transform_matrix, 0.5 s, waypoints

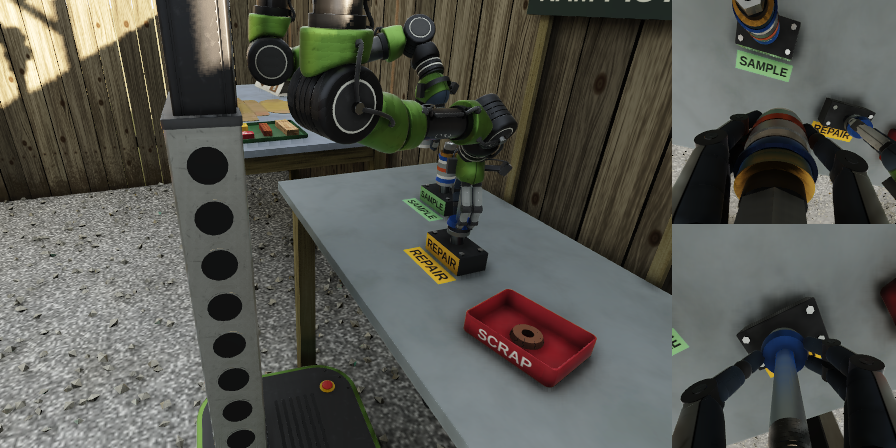R 397 -63 107, 0 -2 -100, -25 -97 2, 42, tips 0 -30 145, 12 29 146, -12 30 146. L 394 128 228, 0 0 -100, 26 -97 0, 42, tips 0 26 151, 12 -32 152, -12 -34 152. Base. Camera -107 -807 520, 25 86 -45, 96 -27 2
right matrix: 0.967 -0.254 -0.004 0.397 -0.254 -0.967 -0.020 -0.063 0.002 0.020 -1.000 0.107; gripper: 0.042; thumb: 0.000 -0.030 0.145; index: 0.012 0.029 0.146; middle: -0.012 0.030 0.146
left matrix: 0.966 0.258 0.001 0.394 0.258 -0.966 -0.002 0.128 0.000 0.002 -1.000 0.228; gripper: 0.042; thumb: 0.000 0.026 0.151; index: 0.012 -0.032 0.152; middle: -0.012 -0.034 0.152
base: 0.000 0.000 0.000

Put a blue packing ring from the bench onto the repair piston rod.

right matrix: 0.967 -0.254 -0.002 0.397 -0.254 -0.967 -0.019 -0.063 0.003 0.019 -1.000 0.132; gripper: 0.027; thumb: 0.000 -0.026 0.144; index: 0.012 0.026 0.145; middle: -0.012 0.027 0.145
left matrix: 0.966 0.258 0.000 0.393 0.258 -0.966 -0.001 0.127 0.000 0.001 -1.000 0.230; gripper: 0.027; thumb: 0.000 -0.001 0.143; index: 0.012 -0.010 0.147; middle: -0.012 -0.012 0.148
